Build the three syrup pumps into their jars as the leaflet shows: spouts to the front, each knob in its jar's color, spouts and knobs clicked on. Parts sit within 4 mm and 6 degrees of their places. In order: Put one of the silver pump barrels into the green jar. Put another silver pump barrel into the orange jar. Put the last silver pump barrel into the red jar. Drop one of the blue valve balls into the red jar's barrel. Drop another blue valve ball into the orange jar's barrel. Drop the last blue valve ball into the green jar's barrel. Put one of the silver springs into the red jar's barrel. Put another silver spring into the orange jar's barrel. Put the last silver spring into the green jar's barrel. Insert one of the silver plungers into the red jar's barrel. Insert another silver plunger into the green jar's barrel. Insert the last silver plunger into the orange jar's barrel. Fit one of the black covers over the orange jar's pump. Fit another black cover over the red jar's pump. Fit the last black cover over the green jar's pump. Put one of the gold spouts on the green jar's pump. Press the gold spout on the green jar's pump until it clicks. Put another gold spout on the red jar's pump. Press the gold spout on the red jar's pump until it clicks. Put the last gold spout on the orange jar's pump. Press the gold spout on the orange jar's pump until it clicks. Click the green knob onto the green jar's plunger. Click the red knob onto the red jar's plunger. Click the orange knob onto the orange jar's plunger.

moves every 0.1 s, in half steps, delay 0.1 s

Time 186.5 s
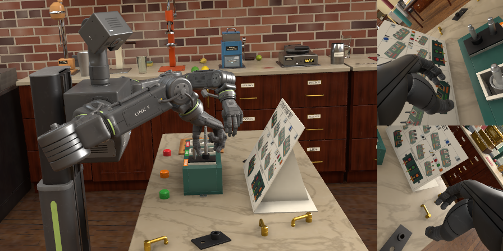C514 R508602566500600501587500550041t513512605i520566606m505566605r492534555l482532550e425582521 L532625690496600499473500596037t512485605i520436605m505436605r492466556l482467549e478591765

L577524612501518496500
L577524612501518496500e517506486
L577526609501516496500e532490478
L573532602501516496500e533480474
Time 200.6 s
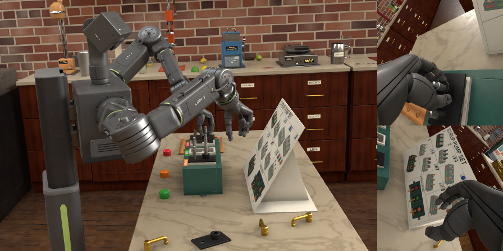C514 R529603598500600501567500574041t513512605i520566606m505566605r492534555l482532550e464583531 L509632713498600502425500434019t513476604i521443605m504445605r491464547l482465543e460546751

hold
L497510500
L497502500
hold
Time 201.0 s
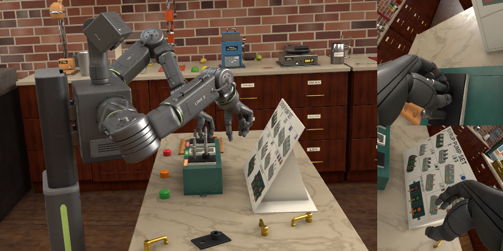C514 R529603598500600501567500574041t513512605i520566606m505566605r492534555l482532550e464583531 L509635713498600502425500434019t513476604i521443605m504445605r491464547l482465543e462548751

hold
Lt500495499i499504499m500503499
Lt500499500i500501500m500501500
Lt500501500i500499500m500499500
Lt500501500i500498500m500498500
Lt500502500i500497500m500497500
Lt500502500i500497500m500497500
Lt500505500i500496500m500495500r500501503l500502502
Li499498500l500501502
Lm501497500r500502506l501502504
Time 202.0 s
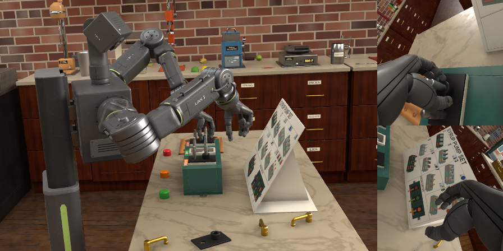C514 R529603598500600501567500574041t513512605i520566606m505566605r492534555l482532550e464583531 L509635713498600502425500434027t512480605i521439605m504441605r491464547l482465543e462548751

hold
Lr500500503l500500501
Lr500500502l500500501
Lr500500502l500500501
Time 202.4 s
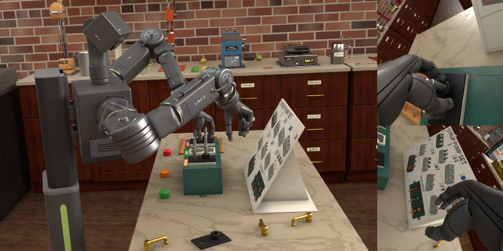C514 R529603598500600501567500574041t513512605i520566606m505566605r492534555l482532550e464583531 L509635713498600502425500434033t512483605i520438605m505438605r492466554l482467548e462548751

hold
Lr500500502l500500501
Lr500500501l500500501
R497500500t500502500i500498500m500498500 L499496501l500500501
R492512491500494500500t500507499i500497499m500497499 L499480501l501500501
R485528476500486500500t500502500i500498500m500498500 L496458504500502500500e474476505
R475550457500474500500t500507499i500496499m500496499 L487434515500510500500e444468523
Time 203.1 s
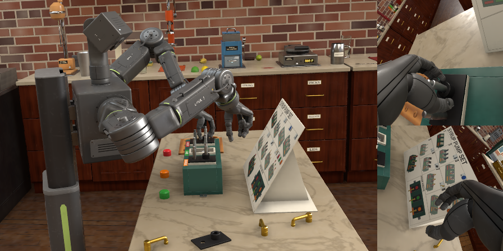C514 R529604597500600501566500575036t513516604i520564605m505564605r492534555l482532550e463582531 L509634713498600502425500434033t512483605i520438605m505438605r492466555l482467549e461547751

R466568441500466500500t500498500i500500501m500500501 L478420532499520499500l500500501e413470545
R460582430499460499500i500501500 L467426552499532499500e387488570
R458588424499458499500 L461442566499540499500e373514587
R459592423499456499500m500501500 L456456573500546500500e367554601
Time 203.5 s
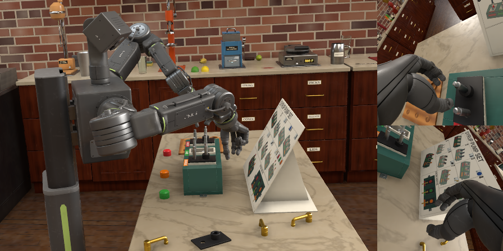C514 R524615588500600501550500586036t513516604i520564605m505563606r492534555l482532550e452578529 L506622719499600502417500444033t512483605i520438605m505438605r492466555l482467550e449543757

R459594423500454500500 L455464574500548500500e364592604
R458594421500454500500 L455466574500548500500e362618596
R458594421497454500500 L455466574499548499500e368636577
R459590423497456500500 L453464576499546499500e380642554
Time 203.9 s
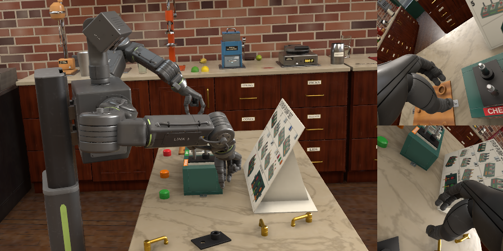C514 R517631575500600501527499596037t513515604i520564605m505564605r492534555l482532550e445577529 L499615731499600501405500469033t512483605i520438605m505438605r492466555l482467550e426555774

R462584429497458500500 L453466576500546500500
R469568441497466500500 L453466576500546500500
R477550459497474500500 L453464576500548500500
R485528476 L453464576500548500500
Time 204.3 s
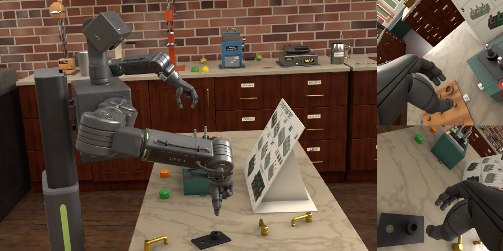C514 R511645563500600500503500600037t513515604i520564605m505564605r492534555l482532550e444579529 L491609745500600500400500498033t512483605i520438605m505438605r492466555l482467550e404581782

R492512489 L455464574500548500500
R496504496500498500500 L461468566500540500500
R499500499 L469474552500532500500
L481484532500520500500
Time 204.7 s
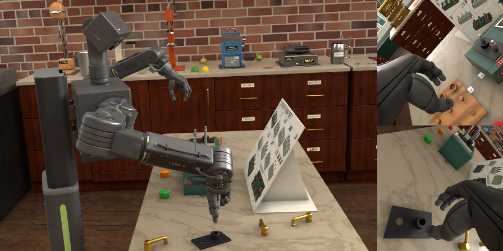C514 R510647561500600500500500600037t513515604i520564605m505564605r492534555l482532550e444579529 L485604755501600500402501520033t512483605i520438605m505438605r492466555l482467550e397589781

hold
L496498504501504501500
hold
hold
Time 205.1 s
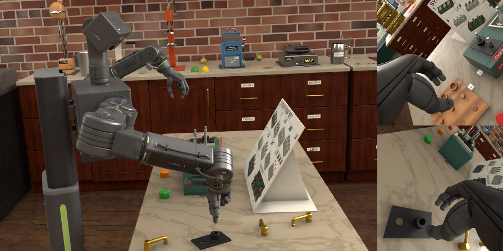C514 R510647561500600500500500600037t513515604i520564605m505564605r492534555l482532550e445579529 L483603758501600500404501527033t512483605i520438605m505438605r492466555l482467550e396591781

hold
R499516501
R499532501
R499552501
R499562501
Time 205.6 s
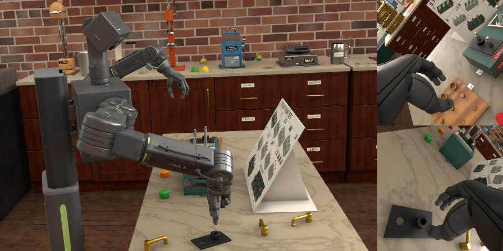C514 R510649561500600500500500600037t513515604i520564605m505564605r492534555l482532550e445579529 L483603758501600500404500527033t512483605i520438605m505438605r492466555l482467550e396591781

R499560501
R499550501
R499530501
R497514500
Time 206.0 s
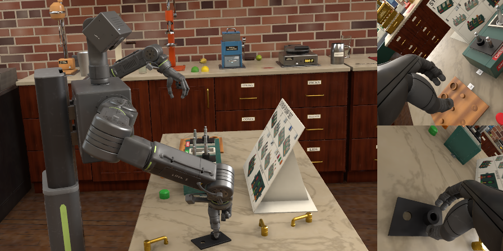C514 R511660562500600500500500600037t513515604i520564605m505564605r492534555l482532550e450582529 L483603758500600500404500527033t512483605i520438605m505438605r492466555l482467550e396591781

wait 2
L497498500
hold
Rt500505500i500495500m500495500
hold
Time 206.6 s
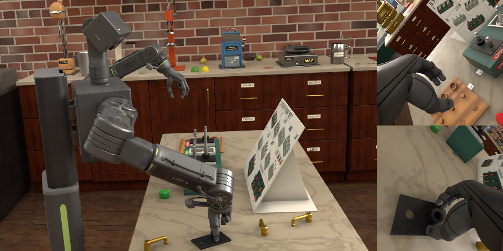C514 R510661561500600500500500600037t513515604i520564605m505564605r492534555l482532550e450582529 L483603758500600500404500527033t512483605i520438605m505438605r492466555l482467550e396591781

Rm500495500
Rt500503500i500496500m500495500
Rt500503500i500496500m500495500
Ri500496500m500494500
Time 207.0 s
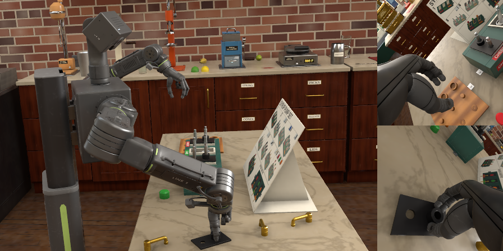C514 R510661561500600500500500600026t513520604i520558605m505557605r492534555l482532550e450582529 L483603758500600500404500527033t512483605i520438605m505438605r492466555l482467550e396591781

Rt500503500i500495500m500494500
Rt500499500i500495500m500499499
Rt500501500i500499500m500498499
Rt500507498i500499499m500497498
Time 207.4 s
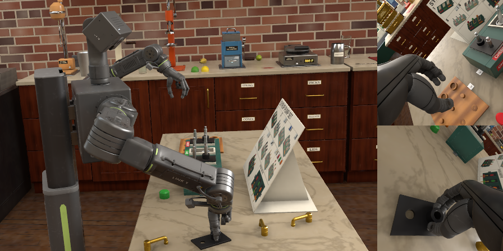C514 R510661562500600500500500600022t513519604i520554606m505554605r492534555l482532550e450582529 L483603758500600500404500527033t512483605i520438605m505438605r492466555l482467550e396591781

Rt501512498i499498499m500495499r500500497l501501498
Rt501510498m500496499
Ri499496499
Rm499495498r500500498l500500498
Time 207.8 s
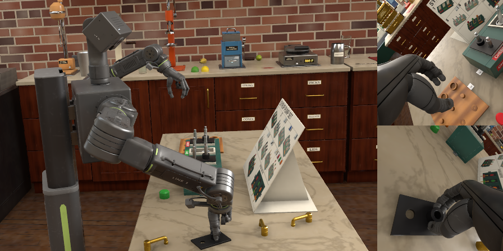C514 R510661561500600500500500600020t513521604i519555605m506554606r492534553l482533548e450582529 L483603758500600500404500527033t512483605i520438605m505438605r492466555l482467550e396591781

Rr500500498
Ri500496499r500500498l500500498
Rr500500498l501501498
Rt500509498r500500498
R499496501i499495499m500495498r500500498l500500498
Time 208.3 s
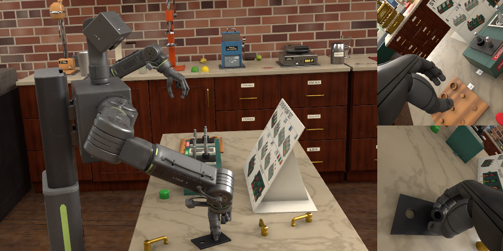C514 R510661562500600500500500600020t513521604i520555605m505553605r492534550l483534545e450582529 L483603758500600500404500527033t512483605i520438605m505438605r492466555l482467550e396591781

R499478504t500510498r500501498l500500498
R497456511
R498434538500504500500l500501499
R497422566499508501500r499501499
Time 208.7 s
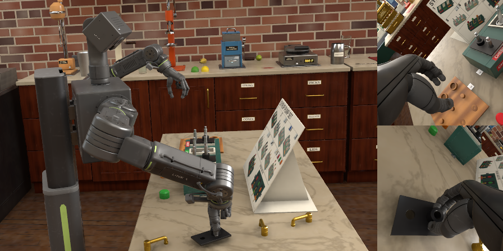C514 R510657563500600500500500600020t512521604i519555605m505553605r492535548l482534543e449581529 L483603758500600500404500527033t512483605i520438605m505438605r492466555l482467550e396591781

R497422598499510501500t501511497m500494498
R495426613500512500500i500495498
R495434624501514499500
R495440630503516500500t501511497
